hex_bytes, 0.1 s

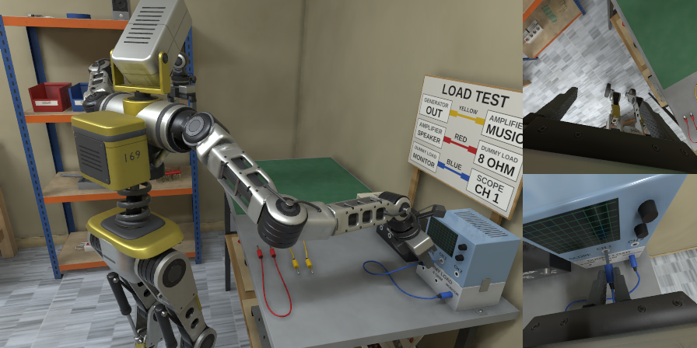R 437 525 742, 59 80 13, 22 0 -98, 13. L -304 308 1366, 0 100 0, 81 0 -59, 110. Base. Camera 630, 1 37 93, 100 -3 0

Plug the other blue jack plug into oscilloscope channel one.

8097FF803800800800FFF800800800800800800000800800800
